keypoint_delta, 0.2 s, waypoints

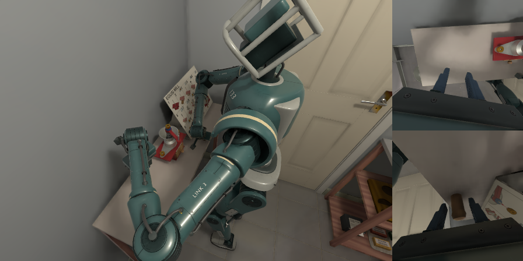R 53 813 790, 23 77 59, -93 0 37, 51. L -211 608 411, -13 99 11, 63 -1 78, 39. Base. Camera 839, 0 69 72, 100 0 0

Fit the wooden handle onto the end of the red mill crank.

R500507499499500500499500500 L500500500 B500500500
